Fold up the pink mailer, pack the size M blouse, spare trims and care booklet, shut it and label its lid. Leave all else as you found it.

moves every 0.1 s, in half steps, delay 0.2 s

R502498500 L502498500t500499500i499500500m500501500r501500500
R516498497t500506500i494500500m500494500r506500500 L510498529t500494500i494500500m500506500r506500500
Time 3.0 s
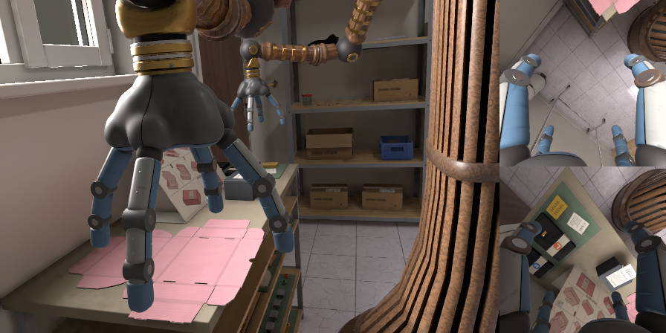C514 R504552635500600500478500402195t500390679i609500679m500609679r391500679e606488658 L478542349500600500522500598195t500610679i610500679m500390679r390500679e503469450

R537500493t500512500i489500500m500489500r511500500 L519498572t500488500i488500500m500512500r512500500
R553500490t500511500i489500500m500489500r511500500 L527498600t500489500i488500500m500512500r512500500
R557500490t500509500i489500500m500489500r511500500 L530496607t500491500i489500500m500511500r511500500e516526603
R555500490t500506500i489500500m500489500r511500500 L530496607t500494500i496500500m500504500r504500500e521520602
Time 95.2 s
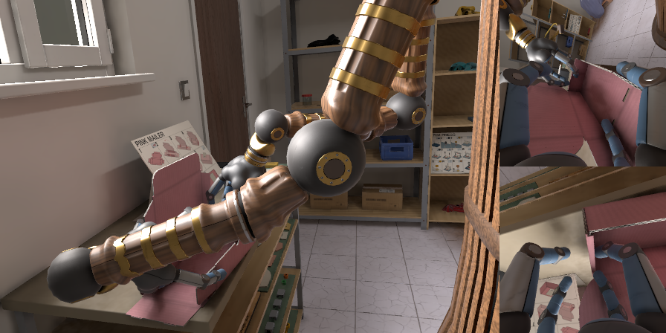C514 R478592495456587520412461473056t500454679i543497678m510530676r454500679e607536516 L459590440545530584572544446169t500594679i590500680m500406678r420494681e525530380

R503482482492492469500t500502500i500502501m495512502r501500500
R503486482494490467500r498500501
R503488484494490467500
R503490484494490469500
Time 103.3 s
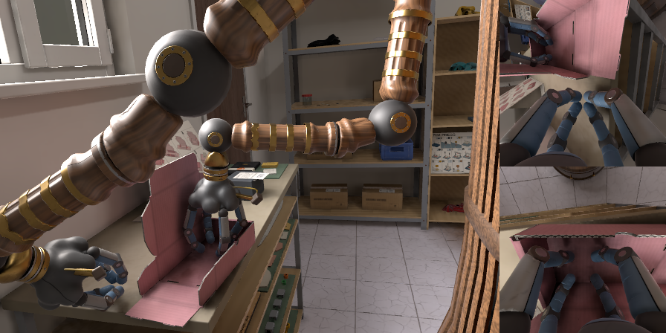C514 R470604474488599505408491461052t500465678i535499678m500536679r464500679e583536473 L422601428540564566550545426012t500516679i516500679m500485679r485500678e481497378

L537500511498498504500
L538496503500498504500
Ri506500503 L540498495502496506500
L545498489505494510500e588562472
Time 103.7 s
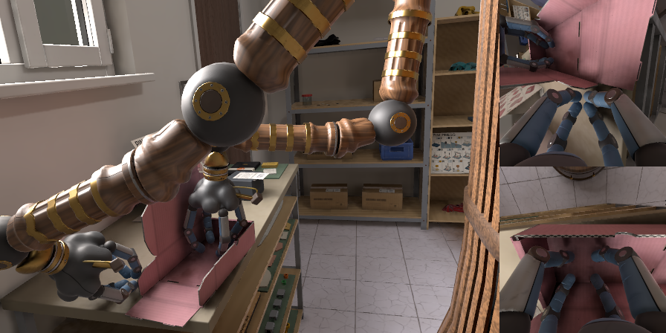C514 R470604474488599505408491461051t500465679i536500679m500536679r464500679e583536473 L428601433539566565549545425012t500516679i516500679m500485679r485500678e498514374

L553500490509492515500e602564475
L555500494513490519500i501502500
Rt500491503 L552500502510488525500
Ri506501502 L546500507506488529500i502502501
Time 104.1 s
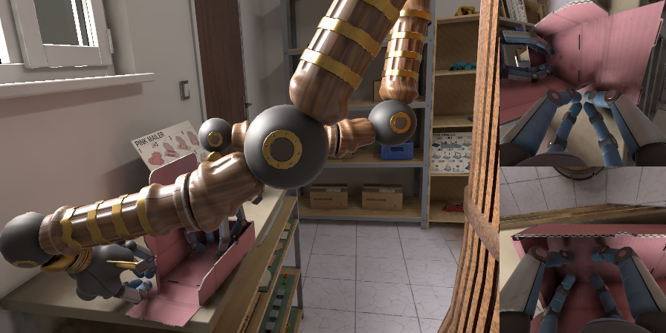C514 R470604474488599505408491461052t500465679i536499679m500536679r464500679e583536473 L437601431529566569548552430012t500516679i515499678m500485679r485500678e520528369

L539498515500486532500
L533498516496486534500
L530498522492486533500
L528498528488486533500
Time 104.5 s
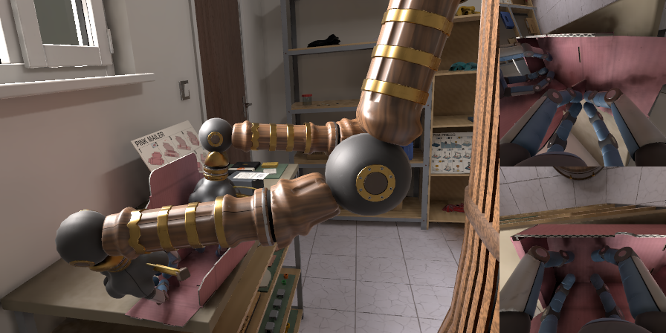C514 R470604474488599505408491461052t500465679i536500679m500536679r464500679e583536473 L445601432507569572542564436011t500516679i515501678m498486678r485500678e546537373

Rt500492503 L528498534484488533500i502500501m503497501
L523500538480488531500m504496501
Ri506501503 L519500542478488528500i502499502m504496502
L515500545478488528500i500499500m505495502
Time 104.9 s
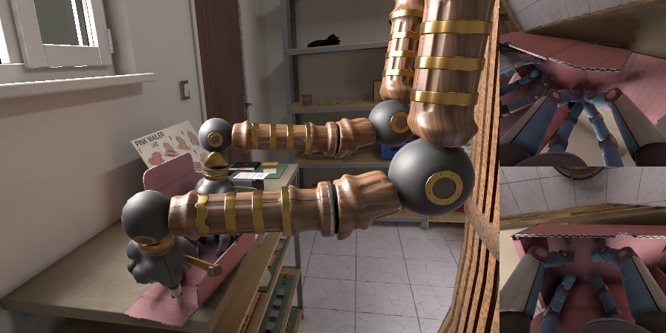C514 R470604474488599505408491461052t500465679i536500679m500536679r464500679e582536473 L450601437483574565533567433010t500516679i516501679m498487678r485500679e567539379

L507500547478486530500
L500500550480486531500m503495502
L499498538486492523500m501496502
L501500518493496512500m500497502
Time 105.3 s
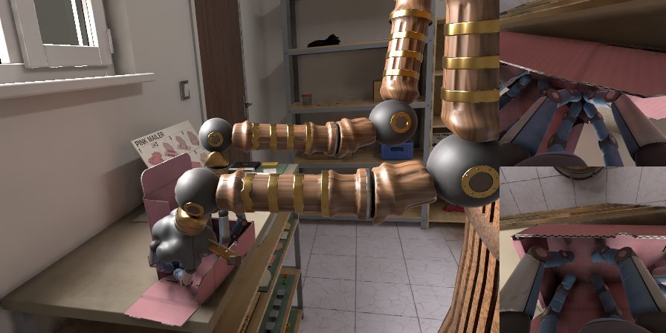C514 R470604474488599505409491461052t500465679i536500679m500536679r464500679e582536473 L451601445461577551526562426012t500516679i516500679m502484678r485500679e580539382

L500500504m499498501
R504514502502500502500t500492503 Lm498499501
Lr500498500
Lm497500500
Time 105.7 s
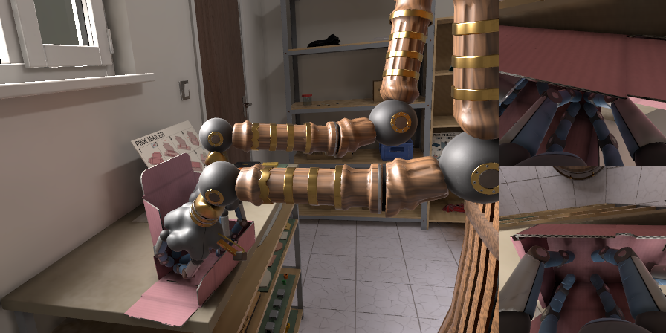C514 R470604474488599505409491461052t500465679i536500679m500536679r464500679e582536473 L451601449454576546523561424015t500516679i516500679m503482680r484501679e581538382

Ri506502502 Lm497501499
hold
Rt500493502 L500498494502502496500m498501499
L504498474507506484500m499501500r499498501
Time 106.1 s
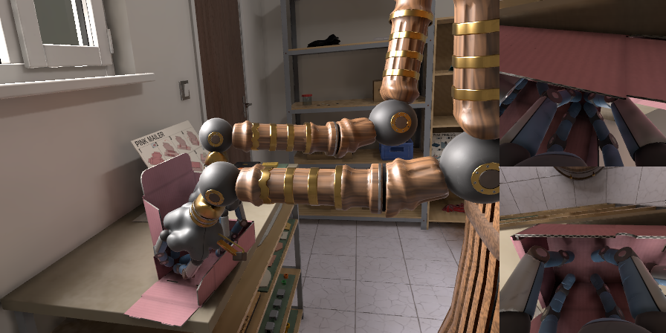C514 R470604474488599505409491461052t500465679i536500679m500536679r464500679e582536473 L451601449454576546523561424014t500516679i516500679m500483679r484501679e581538382

L509492455514510475500
Rt500493503 L514482441514512471500r500501500
L519472429512514469500
Ri506502503 L524462422510512469500m501500500
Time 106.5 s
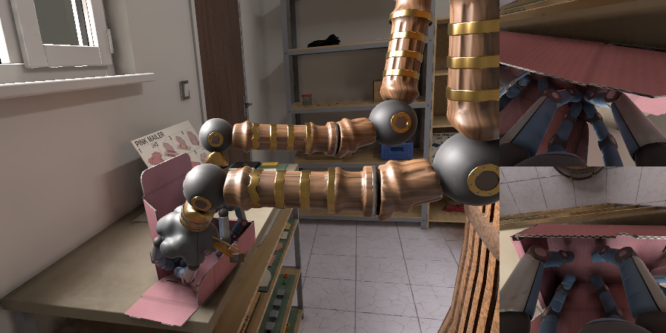C514 R470605474488599505409491461052t500465678i536500678m500536679r464500679e582536473 L453599440468578555529563427013t500516679i516500679m499484679r484499679e577539381

L528458416510512473500
L530462416510512479500
L534472420511512487500
L543488435512516497500
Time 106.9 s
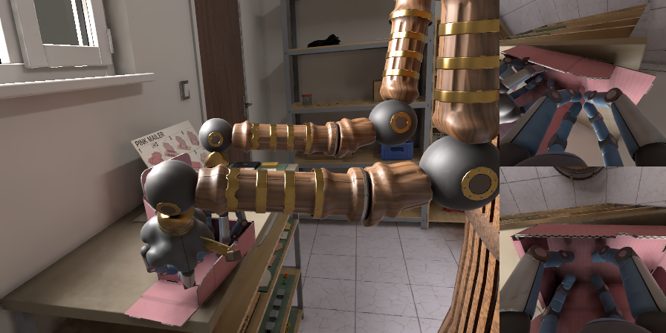C514 R470604474488599505409491461052t500465678i536500679m500536679r464500679e582536473 L459591423488577562534562429013t500516679i516500679m500484679r484500679e571539379

L552504452514518505500
L556518468517520511500
L556526480517522515500
L544534495513518513500
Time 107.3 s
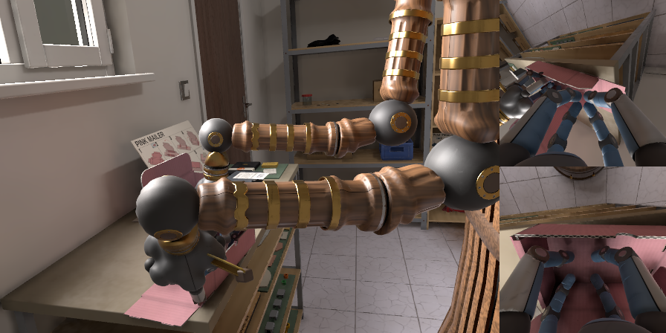C514 R470604474488599505409491460052t500465678i536500679m500536679r464500679e582536473 L469591411494570571523570433013t500516679i516500679m500484679r484500679e576539379

R504514502 L525538508507510509500
L507540519502506504500
Rt500493504i506502504 L490534523500506502500
L474520522498510502500
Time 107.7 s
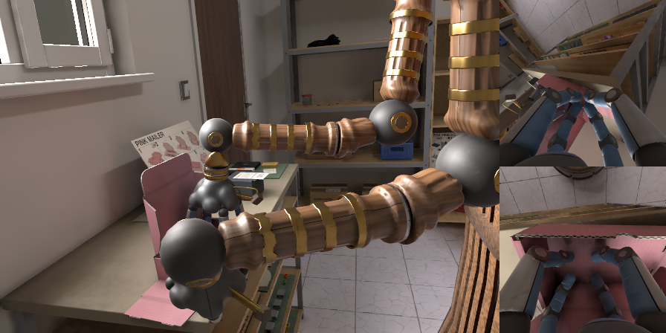C514 R470604474488599505409491460051t500465678i536500679m500536679r464500679e582536473 L475599412496564577512576437013t500516679i516500679m500484679r484500679e578539380

L464508519494514502500
Rt500493503i507502503 L461500517488516499500
L463496517484516495500
Rt500493502 L466492522479510488500
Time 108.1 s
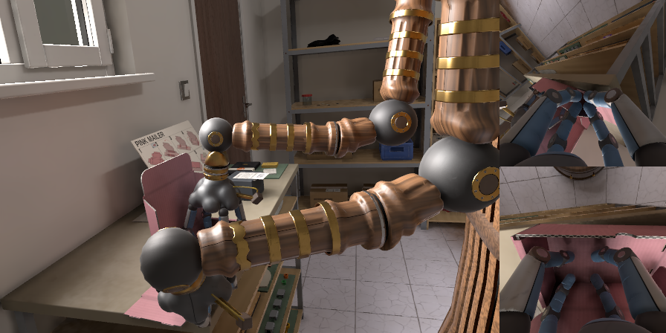C514 R470604474488599505409491460051t500465679i535500679m500536679r464500679e582536473 L468602416503567574505574433013t500516679i516500679m500484679r485500678e568539377

Ri507502502 L472490526475502484500
L480490529473494482500
L486490529471488484500m498499500
L490490527471484486500
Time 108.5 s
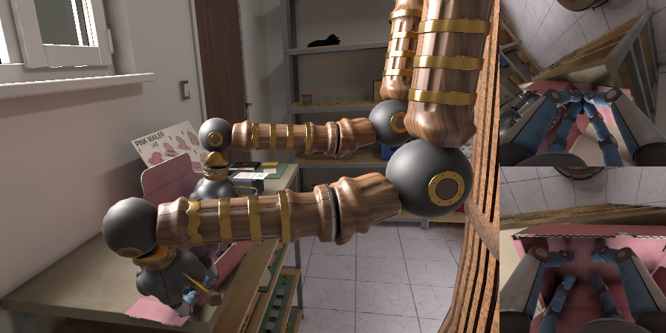C514 R470604474488599505409491460052t500465679i536500679m500536679r464500679e582536473 L462601421513578561511560421012t500516679i516500679m501485679r485500679e557539375

L494490528473482486500
L498490530473482486500m499498501
L498490532473482488500m500498501
L501490536471482490500m500497501
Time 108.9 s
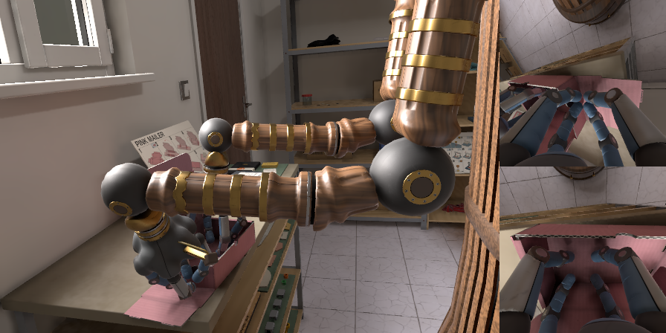C514 R470604474488599505409491460051t500465679i536500679m500536679r464500679e582536473 L460599426515588545527540412011t500516679i516500679m499485678r485500679e552538377

L507492541471486492500m501498501
Ri507502503 L515492545473490492500i500499500m501500500
L523496546475494492500i501498500
L529498542476498494500
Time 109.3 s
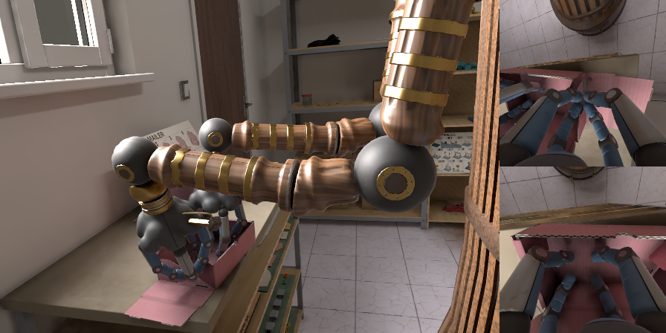C514 R470604474488599505409491460051t500465679i536500679m500536679r464500679e582536473 L462598434518595527539518410014t500516679i515501678m500483679r485500679e547537379

L531498536480502497500i502499501
L520498522488502499500
L502498500500500500500
L483494481512500503500i502500501
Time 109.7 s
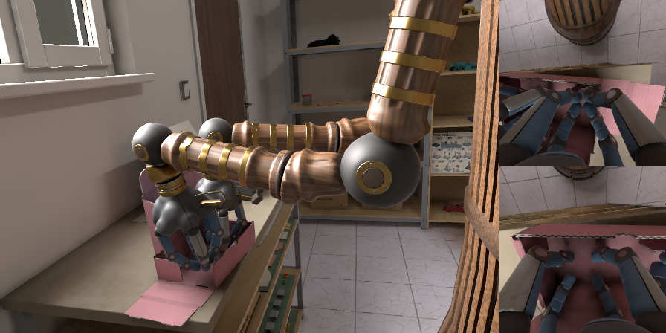C514 R470604474488599505409491460051t500465679i536500679m500536679r464500679e582536473 L467597441520597513540504408013t500516679i515499678m500484679r485500679e544536382

L472486466520498505500i501501501
L477476460521498508500i501501501
L487466461519498509500
Ri508502503 L497462460517496511500
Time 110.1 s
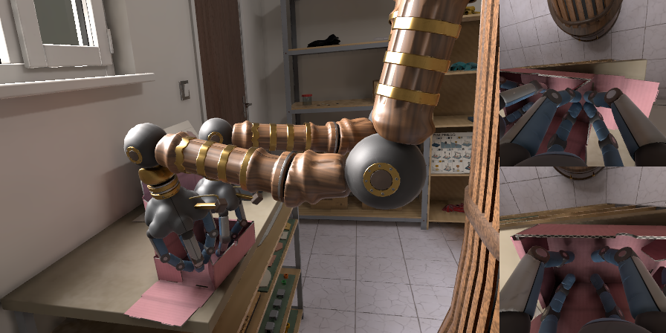C514 R470604474488599505409491461051t500465679i536500679m500536679r464500679e583536473 L462595435517595525540517410013t500516679i516500679m500484679r485500679e547537379

L508464452517496513500i499500499
Rt500493502 L518470445521496518500
L522476447519496517500
L514488471511498509500
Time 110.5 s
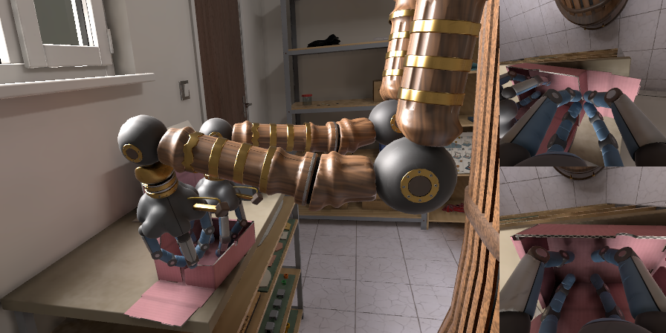C514 R470604474488599505409491460051t500465678i536500679m500536679r464500679e582536473 L462587425506592539540534415013t500516679i516500679m500484679r485500679e559539378

L505498492
R504514502
hold
Rt500494503
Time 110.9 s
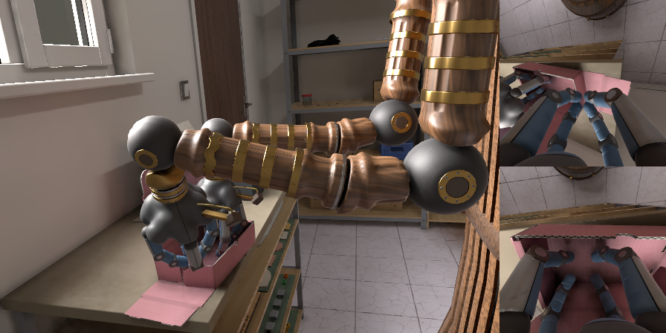C514 R470604474488599505409491460052t500465678i536500679m500536679r464500679e583536473 L464585421502590544539540417013t500516679i516500679m500484679r485500679e565539378

hold
hold
hold
hold
hold
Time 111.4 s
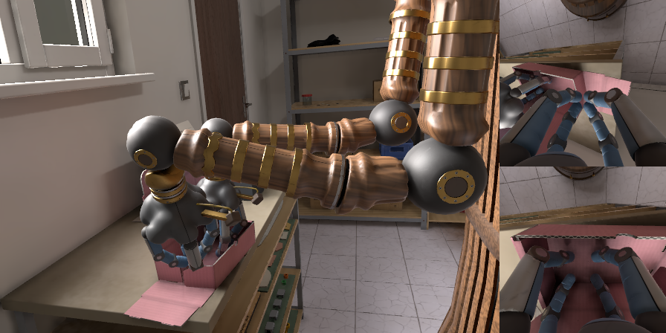C514 R470604474488599505409491461051t500465678i536500679m500536679r464500679e583536473 L464585421502590544539540417013t500516679i516500679m500484679r485500679e565539378

hold
L502500500
Ri509501503
hold
hold
hold
Le497500490
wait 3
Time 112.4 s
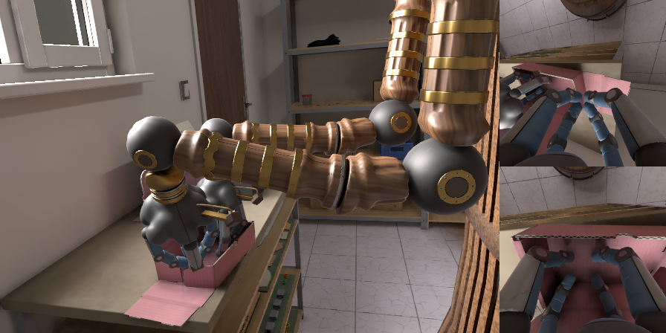C514 R470604474488599505409491461051t500465678i536500679m500536679r464500679e583536473 L464585421502590544539540417013t500516679i516500679m500484679r485500679e564539377

L500500500
Ri509501504
Le497500492
hold
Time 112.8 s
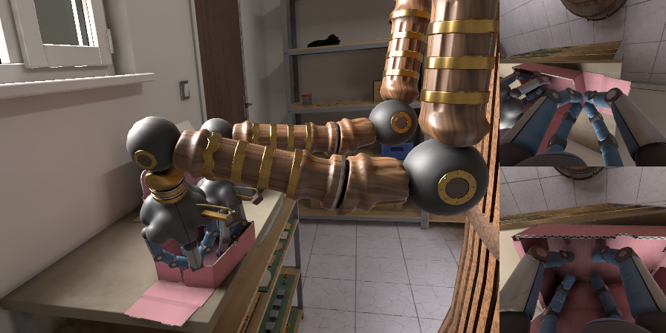C514 R470604474488599505409491461051t500465678i536500679m500536679r464500679e583536473 L464586421502590544539540417013t500516679i516500679m500484679r485500679e564539376

hold
hold
Ri509501504
Le499498492
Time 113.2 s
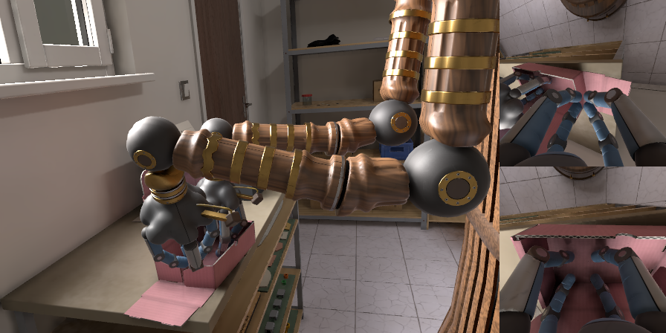C514 R470604474488599505409491461051t500465678i536500679m500536679r464500679e583536473 L464586421502590544540540417013t500516679i516500679m500484679r485500679e564539375

hold
Ri510501503
hold
Le496502494
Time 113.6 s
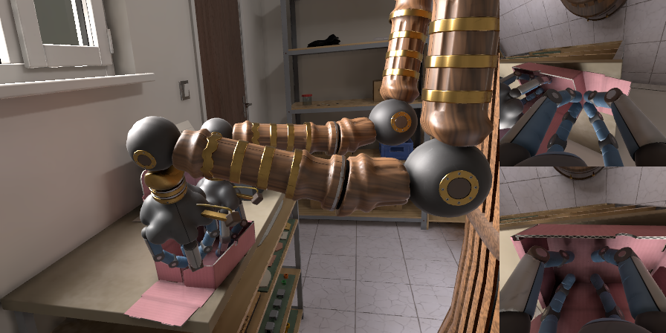C514 R470604474488599505409491461052t500465679i535500679m500536679r464500679e583536473 L464585421502590544539540417013t500516679i516500679m500484679r485500679e564539374

L502498500500500502500t500502500i502500500m500498500r497500500
Ri510500504 L509502485503496512500t500507500i508500500m500493500r492500500
L521504461506490525500t500513500i513500500m500487500r487500500e579494432
R510514501500498502500 L528506450508486533500t500516500i517500500m500483500r483500500
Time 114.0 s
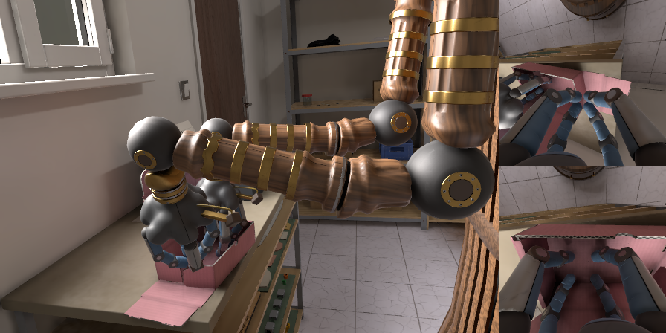C514 R470604474488599505408491461051t500465678i536500679m500536679r464500679e582536473 L464586420498590545539542418017t500518679i517500678m500482679r482500678e567539371

R516514497500494504500 L528506448509484535500t500518500i519500500m500481500r481500500
R520514495502492502500t500493503 L528506448511484535500t500517500i518500500m500482500r482500500
R520514495502494502500 L528506450509486535500t500511500i513500501r487500501
R520514497500494502500i511497504 L527508454507486535500
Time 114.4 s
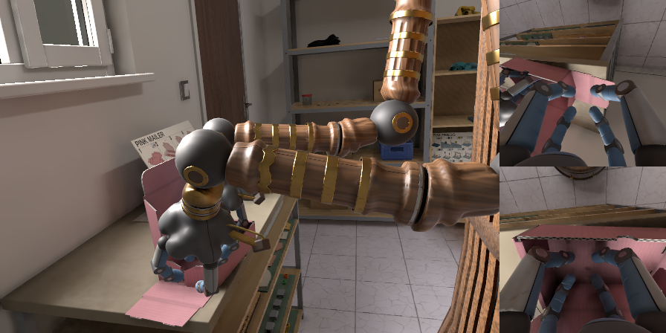C514 R472604473488599505410491458050t500466678i535502679m500536679r464500679e584536475 L468587409472583549536556425057t500539679i537500678m500462678r462500678e590535353

R522514500500492500500t500492503i511496504 L527512458505484534500
R522514498500492500500 L525514466499484534500
R520514499500494502500t500491503i511495503 L524518474492486531500
R520514499502494502500i511495503 L521522484486486529500
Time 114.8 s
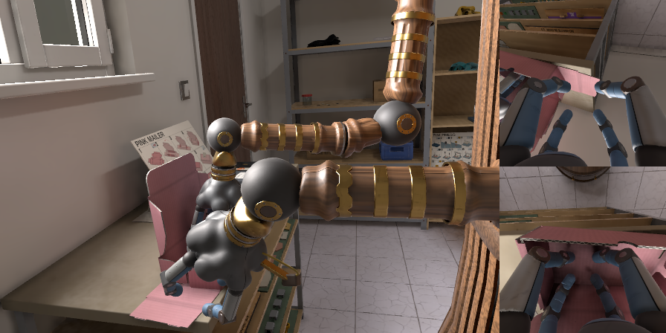C514 R475604471487599504412490453050t500466678i536503679m500536679r464500679e588537479 L472589399448572546528566430069t500545679i544500679m500456679r455500679e610526344

R520514497502492500500i511495503 L519526489480484529500
R516514499i510495503 L519528493478484528500
Ri509495504 L519528493478486526500
L519526493478486526500
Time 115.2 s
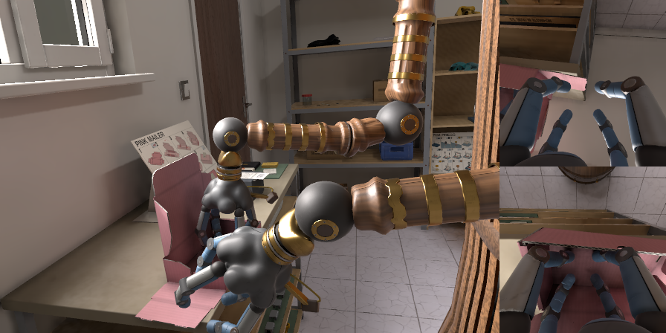C514 R478604470487599503414490449052t500465679i537500679m500536679r464500679e590538483 L476594395429563531522561424070t500545679i544500679m500455679r455500679e623522350

Ri508496504 L517526493478484526500e539492595
L512518499485488517500e523496570
Le508498529
Ri508496503
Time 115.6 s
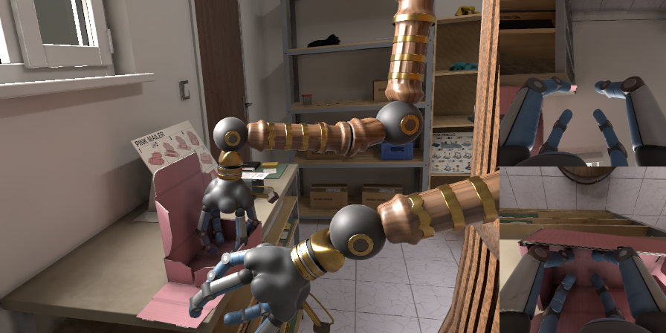C514 R478604470487599503414490449052t500464679i537500679m500536679r464500679e590538483 L478599393417553515520553418070t500545679i544500679m500455679r455500679e631520366

Rt500493503i507496503 L500500498500500500500
hold
hold
L498504500502506498500
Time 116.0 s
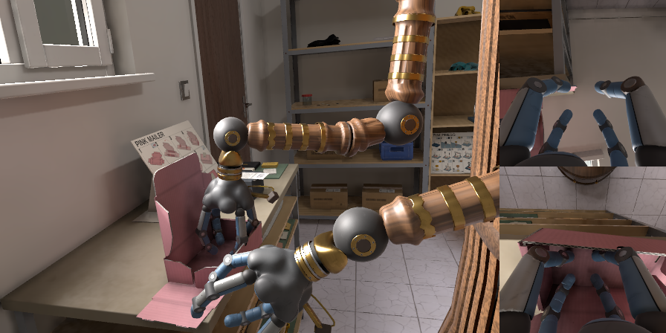C514 R478604470487599503414490449052t500464679i537500679m500536679r464500679e590538483 L478599393416553514520553418070t500545679i544500679m500455679r455500679e631520367

Rt500494502 L490508499506514496500e473508426
Ri506496503 L484508499508518497500e463508409
L482506497508518497500e457504407
L484506499506516494500e454502412
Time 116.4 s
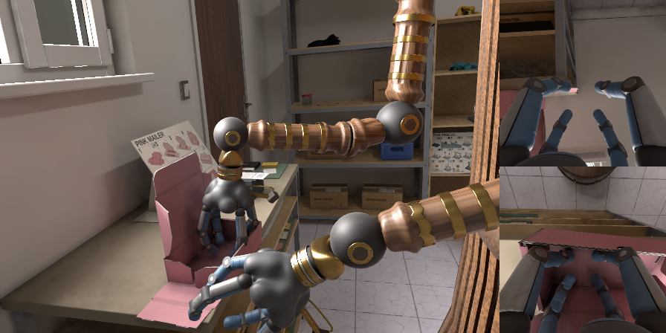C514 R478604470487599503414490450052t500464679i537500679m500536679r464500679e590538483 L476601393419554523514556418070t500545679i544500679m500455679r455500679e626521354

Ri506496503 L486508501506516494500e454498418
L488508499506516496500e450496418
L488506499504516496500e446492416
Ri505496502 L490506499504514496500
